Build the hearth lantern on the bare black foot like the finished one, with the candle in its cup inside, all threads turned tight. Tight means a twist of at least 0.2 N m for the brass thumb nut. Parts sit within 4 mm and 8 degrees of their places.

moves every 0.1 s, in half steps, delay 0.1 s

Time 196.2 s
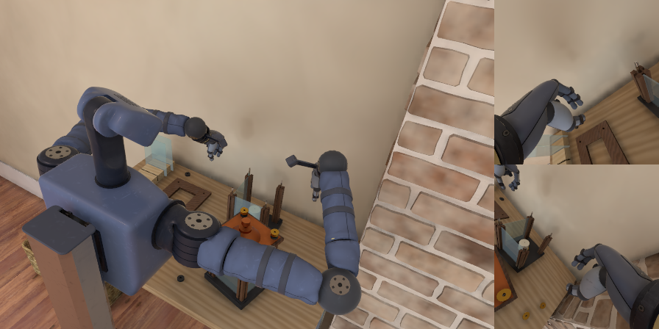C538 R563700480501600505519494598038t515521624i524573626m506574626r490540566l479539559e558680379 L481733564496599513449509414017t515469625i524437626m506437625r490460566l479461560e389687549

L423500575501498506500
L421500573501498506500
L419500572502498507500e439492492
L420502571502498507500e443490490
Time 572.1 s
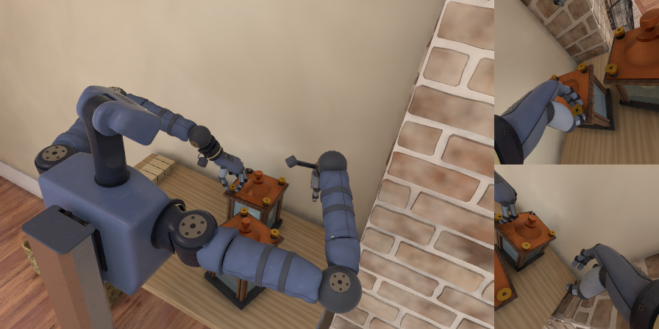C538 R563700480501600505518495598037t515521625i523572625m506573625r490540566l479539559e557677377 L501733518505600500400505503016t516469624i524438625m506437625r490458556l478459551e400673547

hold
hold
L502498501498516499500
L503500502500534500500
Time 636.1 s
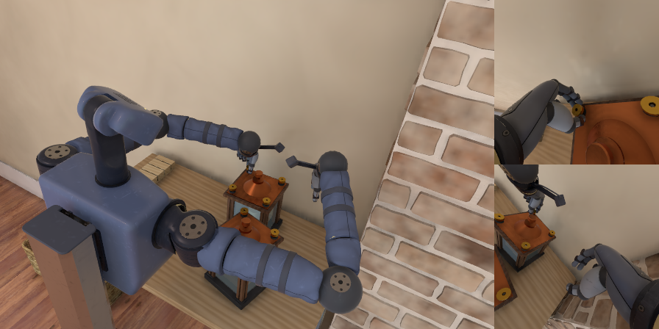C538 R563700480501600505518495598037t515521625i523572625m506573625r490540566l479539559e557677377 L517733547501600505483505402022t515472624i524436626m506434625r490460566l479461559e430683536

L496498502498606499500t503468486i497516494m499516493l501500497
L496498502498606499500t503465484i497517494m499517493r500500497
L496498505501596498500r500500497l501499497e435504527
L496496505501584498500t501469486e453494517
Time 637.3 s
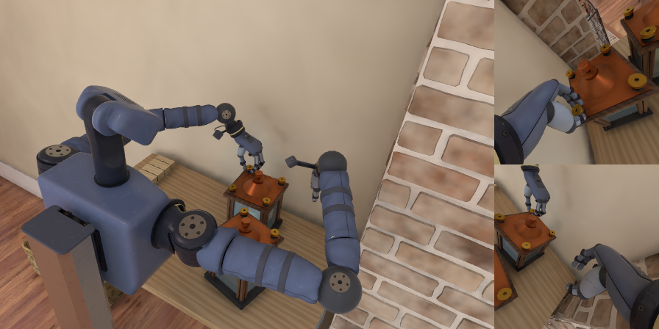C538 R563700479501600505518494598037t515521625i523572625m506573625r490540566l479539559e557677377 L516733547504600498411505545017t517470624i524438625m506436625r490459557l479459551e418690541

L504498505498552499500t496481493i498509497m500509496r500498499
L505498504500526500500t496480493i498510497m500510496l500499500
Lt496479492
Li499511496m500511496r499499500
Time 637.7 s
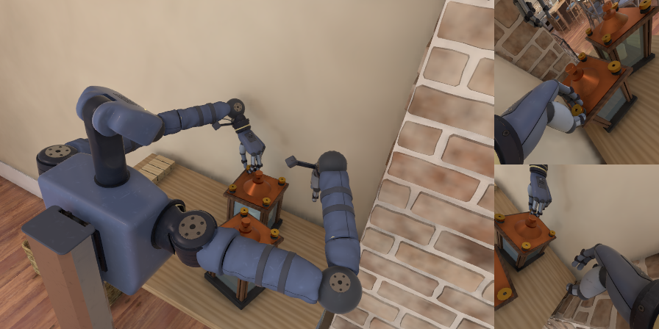C538 R563700479501600505518495598037t515521625i523572625m506573625r490540566l479539559e557677377 L516733547503600496434505575017t517469624i524438625m506436625r490457556l478458551e432688534

hold
Lt498488496i499506498m499506497
L506498502500498500500t500499500i499500500m500501500r501500500
L506498505500486500500t501501500i499498500m500499500e479494512
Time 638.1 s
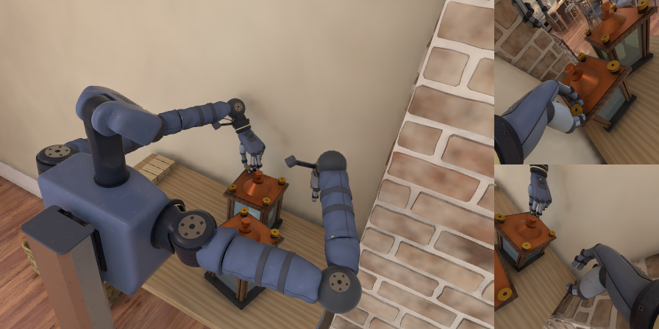C538 R563700479501600505518494598037t515521625i523572625m506573625r490540566l479539559e557677377 L516733547503600496434505575017t516469623i525439625m507435625r490457556l478458551e432688534

L505498504500462500500t500502500i499497500m500497500
L502498501500440500500t499503500i499496500m500496500
L498498499498426499500t498504500i500494500m500495500r500501501l500501501e416484543
L497498498498420499500t498504500i500494500r499502504l500502503
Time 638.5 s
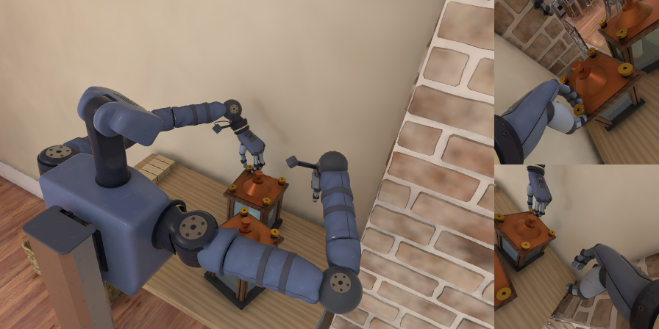C538 R563700480501600505519495598037t515521625i523572625m506573625r490540566l479539559e557677377 L517733548504600498413504550025t517474624i523434625m507432625r491457556l478458551e418686542

L498500496498424499500i500496500r499501504l501502506
L502500494498430499500r499501503l500501504
L502498497498432499500r500503504
L501500496500430500500r500502504l500500502e501466498
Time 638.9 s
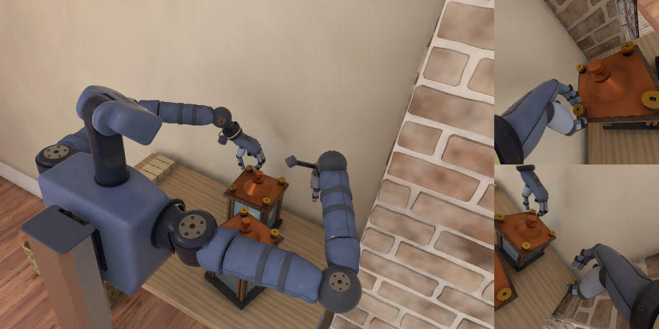C538 R563700480501600505518495598037t515521625i523572625m506573625r490540566l479539559e557677377 L516733547505600500400505503032t516477624i523429625m507430625r490458560l478460556e411679545

L500500497500426500500e512504497
L501500498500424500500r500500502e522534494
L502500501500416500500r500500502l500500502e541530485
L503500500500402500500r500499502
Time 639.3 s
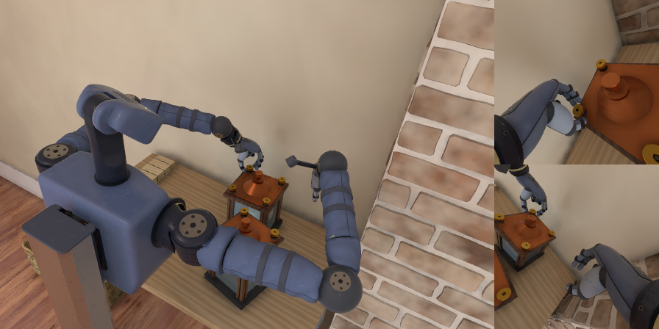C538 R563700480501600505518495598037t515521625i523572625m506573625r490540566l479539559e557676377 L516732547505600503413505451033t516477624i523429625m507429625r490461564l478460558e413678544

L504498498500392500500l501500501
L504498498500390500500l501501501
L502500497500400503500e591500441
L500500497500418503500
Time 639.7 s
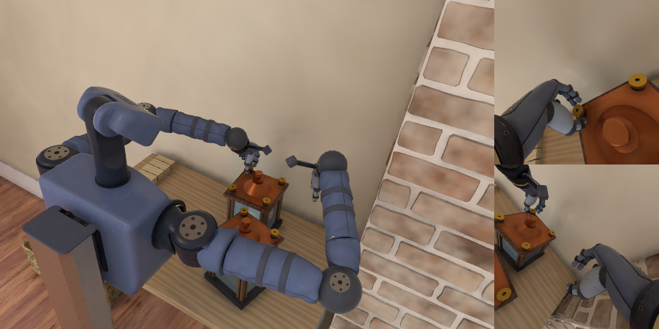C538 R563700480501600505518495598037t515521625i523572625m506573625r490540566l479539559e557678378 L517732547503600505471505404033t516477624i523429625m507429625r490460566l479460559e429681537

L498500499500448503500
L498502499499478502500
hold
hold
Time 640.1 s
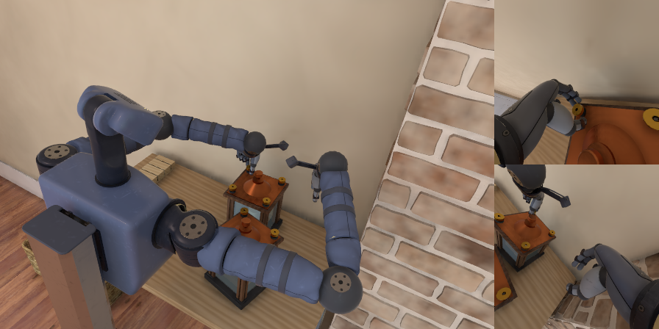C538 R564700480501600505518495598037t515521625i523572625m506573625r490540566l479539559e557677377 L517732546499600505512505401033t516477624i523429625m507429625r490460566l479461560e440681528

hold
Lt499496500i500504500m499504500
L500500500500502500500
Li500504500m500504500
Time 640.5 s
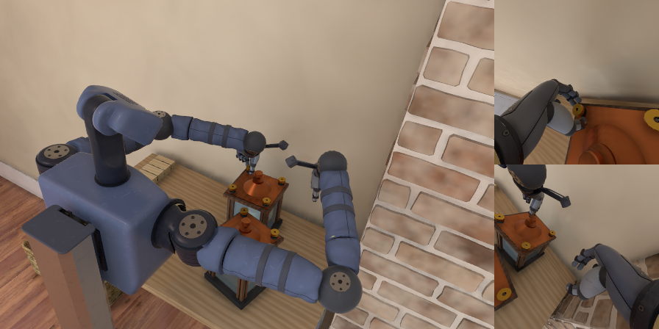C538 R563700480501600505518495598037t515521625i523572625m506573625r490540566l479539559e557677377 L517732546499600505512505401029t515475624i523431625m506431625r490460566l479461560e440681528

L499500502500508500500t500497500i500504500m500504500
L499500502500528500500t500497500i500504500m500504500
L497498500500552500500t500497500i500504500m500499500
L497500500500578500500t500500501e429492552
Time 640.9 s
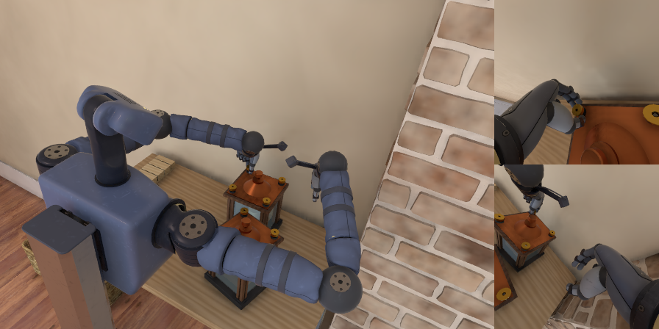C538 R563700480501600505518495598037t515521625i523572625m506573625r490540566l479539559e557677377 L517733547500600505502505400022t515472624i523435625m506435625r490460566l479461560e437681530

L497500500500598500500t501486496i499506498m500508497r500500498l500500499
L494500501498606499500t503470488i498514495m499516494r500500497l500500497e409500552
L496500502498606499500t504463482i498517493m499520491l501500497
Re500502500 L498498503500596497500t501468485i498515494m499517493r500500497e435492527
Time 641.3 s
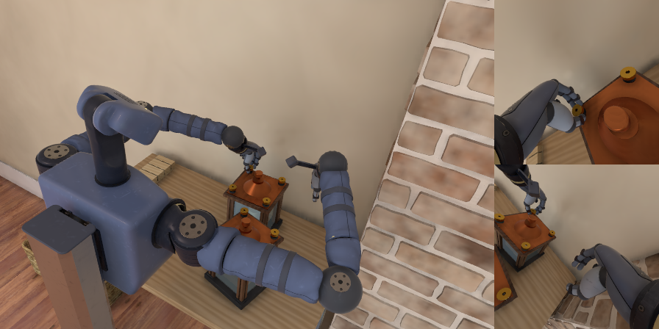C538 R563700480501600505518495598037t515521625i523572625m506573625r490540566l479539559e557677377 L517733547503600504439505421017t517469624i523438625m506436625r490460565l479461559e420680541

Re499500502 L498498503500586497500t499470486r500500497l501499497e458474516
Re500500500 L500498503498578499500t497473488i497513495m500515494e477480508
L501498506498572499500t496476490i498512496m501514495r500500497l500500498
L501498506498568499500t495479492i499510497m501511496r500500497l500500498
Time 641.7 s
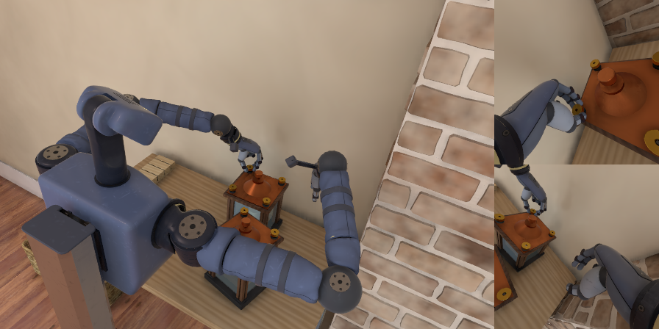C538 R563700480501600505518495598037t515521625i523572625m506573625r490540566l479539559e557677377 L516733547505600501402505482015t519468623i523438624m505437625r490460561l479460555e410679545

L501498506500568500500t495482494i499508498m501509497l500500498
L501500506500572500500t494484495i499507498m500509497r500499497l500499498
L501500506498578499500t494486495i499506498m500507497l500499498
L502500507498578499500t493489497i499504499m500506498
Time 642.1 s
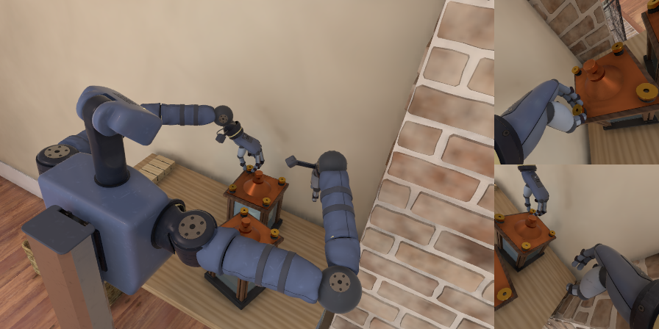C538 R563700479501600505518495598037t515521625i523572625m506573625r490540566l479539559e557677377 L516733547505600499404505528017t518469624i524438625m506436625r490460558l479460553e414686544

L504500505500572500500r500499499l500499499
L504500505500558500500t494486495i499505498m500508497
L503500502497532500500r499498499
Lt494486495m499507497l500499500
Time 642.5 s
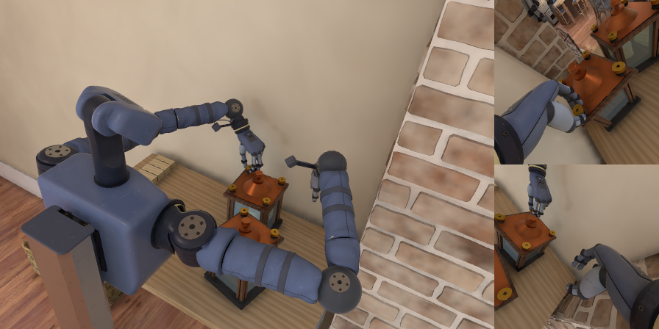C538 R563700479501600505518494598037t515521625i523572625m506573625r490540566l479539559e557677377 L516733547504600497431505572018t517470624i524438625m507436625r490459557l478459551e430688535

Lt495484495m499508497
Lt495480493i498507498m499510496
Lt497487496i499505499m500507498
L503498502500498500500t499497499i500501499m500502499
